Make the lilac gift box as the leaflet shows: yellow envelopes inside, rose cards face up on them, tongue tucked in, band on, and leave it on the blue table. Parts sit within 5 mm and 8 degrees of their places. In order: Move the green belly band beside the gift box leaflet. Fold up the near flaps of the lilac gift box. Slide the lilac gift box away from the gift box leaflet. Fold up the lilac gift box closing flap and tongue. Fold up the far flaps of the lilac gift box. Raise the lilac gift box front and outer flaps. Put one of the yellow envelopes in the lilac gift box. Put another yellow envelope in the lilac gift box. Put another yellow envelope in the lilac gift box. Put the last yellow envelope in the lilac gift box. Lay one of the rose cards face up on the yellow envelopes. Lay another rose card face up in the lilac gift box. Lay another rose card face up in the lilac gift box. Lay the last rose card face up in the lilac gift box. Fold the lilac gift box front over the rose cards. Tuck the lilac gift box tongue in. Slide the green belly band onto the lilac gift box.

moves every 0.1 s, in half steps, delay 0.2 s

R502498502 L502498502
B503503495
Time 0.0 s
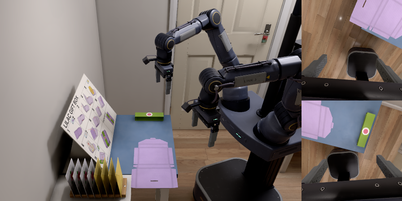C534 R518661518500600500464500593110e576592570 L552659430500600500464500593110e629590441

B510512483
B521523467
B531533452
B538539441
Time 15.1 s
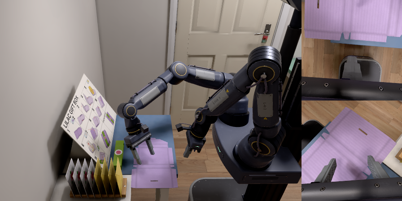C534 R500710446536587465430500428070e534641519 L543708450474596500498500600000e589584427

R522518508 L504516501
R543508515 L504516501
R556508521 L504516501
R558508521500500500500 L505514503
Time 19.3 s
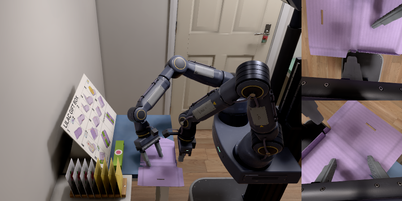C534 R510717451536586465431500428069e534636528 L538711445489599500500500600000e580589415

L514534485500500512500
L501538496
L496542499500500498500
L492528501
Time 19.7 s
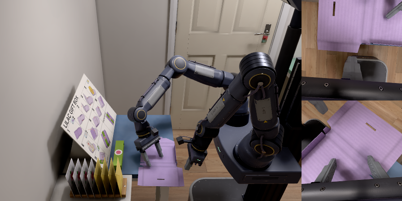C534 R510717451536587465431500428069e534637528 L544717439474596500501500600000e582587423

L488514500
L488494500e500502490
L494482499e517492491
L493478497500500498500e519494468
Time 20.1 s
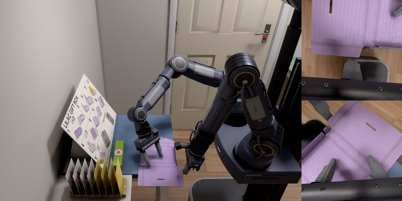C534 R510717451536586465431500428069e534636528 L542723439475597500500500600000e574590428

L492478499498500488500e512502439
L494480501499500480500e503512424
L492482503500500474500
L484482503501500469500
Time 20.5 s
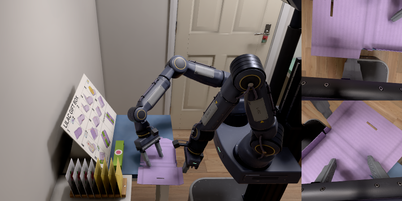C534 R510717451536586465431500428069e534637528 L540719439478598499500501600000e577590422

L480482503501500471500
L481486505
L482492503501502496500
L480498501
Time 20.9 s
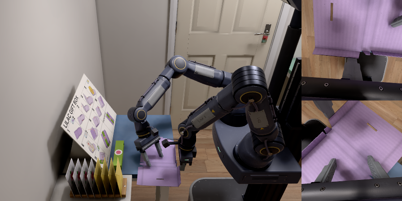C534 R510717451536586465431500428069e534637528 L538716439498600499500501600000e575593411

L476506500
L470512501
L476514502
hold
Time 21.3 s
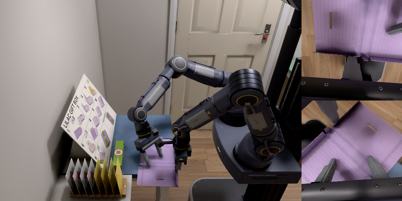C534 R510717451536586465431500428069e534637528 L534716439500600500501500600000e573595411

hold
hold
hold
L508484501
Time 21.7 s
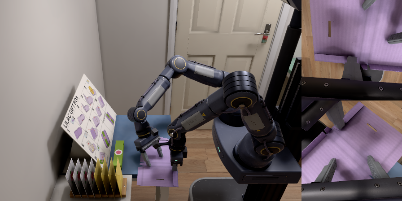C534 R510717451536586465431500428069e534637528 L530717439500600500501500600000e570597411

R506504501 L514468500
R506486501 L520458501
R509468503502502502460 L520458499502504502540
R522464508511518506460 L509466494510522509540
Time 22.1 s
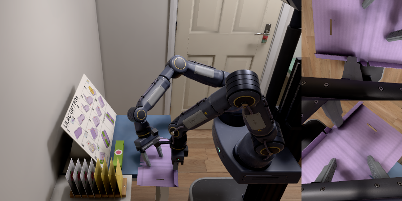C534 R510717451536586465431500428069e534636528 L532715439500600500501500600000e573595411

R538478518524536510460 L496476487517544515540
R547490525530546511500 L489482482520558521540
R547492526530548511500 L489484482522560523540
R549492526531548513470 L489484482522560523540
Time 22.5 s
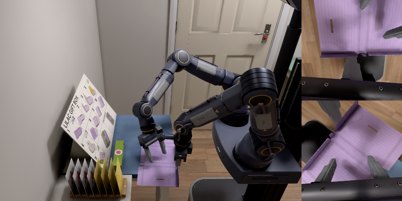C534 R514713452529590468422503437070e538626529 L533708438495600506516494599000e582592406

R551492526531548513500 L489482484522560523540
R549492528531548513500 L491482483522560523530
R547492528528548511500 L493482483522560523500
R545490525526542510500 L493482483522560523500
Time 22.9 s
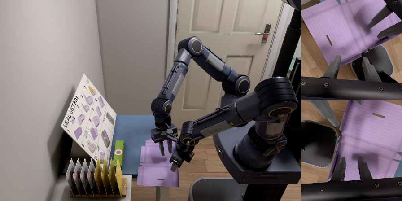C534 R524711458511598482406505468026e550609524 L531704434486596526556486582055e590594395

R536492520522534508500 L493482483522560523500e514542437
R520496513513520506500 L495482483522560523500e510548437
L497482482522560523500e506552440
L497480482522560523500e499556443
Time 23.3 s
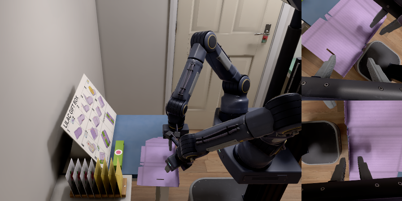C534 R532710463501600498400501497026e562600516 L529701430487588546586487549071e594600384

L497482484520556521500
R502498502 L498488490513536514500
L502496498505514505500
L502498502500502502500
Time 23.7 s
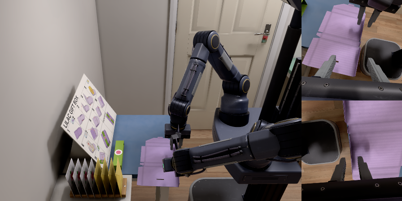C534 R533710463499600500400499501026e563599514 L528697426497578563600497508071e595611372

hold
hold
R504528499500502500500
R506554497500504500493
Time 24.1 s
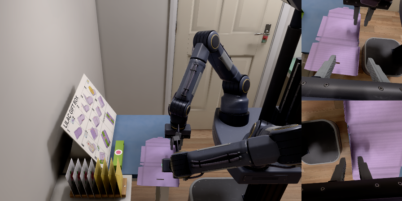C534 R533710463500600500400500501026e563599514 L528697426499576564600500502071e594612371

R506546497
hold
hold
R501498504500500500493
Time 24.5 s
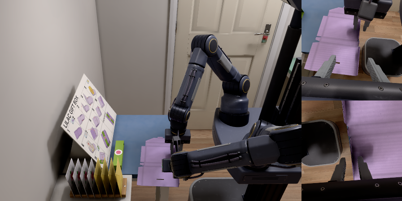C534 R534717462500600500400500502025e561603511 L528697426499576564600500502071e594612371

R500498502
R502498502500500500495
hold
R502498502500500500497
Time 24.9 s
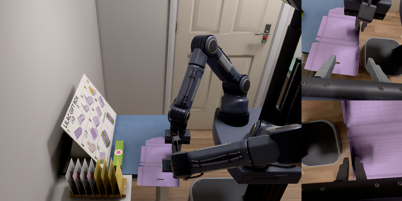C534 R533717463500600500400500502012e561603511 L528697426498577564600500502071e594612371

hold
hold
hold
R521498527500520500500
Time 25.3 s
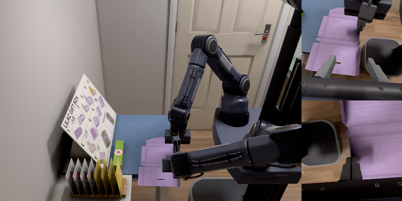C534 R534717462500600500400500502001e561603511 L528697426498577564600500502071e594612371

R538496554500540500500 L501500508
R538496569500550500500 L501500530
R526498560500550500500 L497502555
R511500555500550500500 L495504568
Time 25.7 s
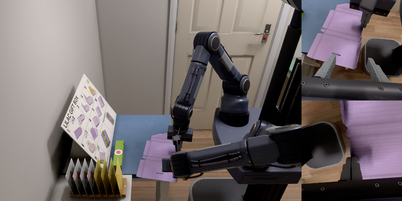C534 R538717469500600500402500520001e563600513 L528697427498576564600500502071e594612371

R501498553500550500500 L494506570
R489498553500550500500 L496504570
R478498550500550500500 L496504572
R469500546500550500500 L496504570
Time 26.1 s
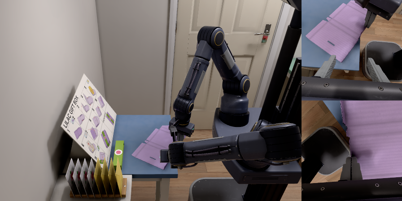C534 R540717481500600500415500553001e568595517 L526698440499577564600500502071e589613373

R463500543500550500500 L494504570
R452498543500550500500 L494504572
R448498541500548500500 L496504570
R442498542500550500500 L496504572
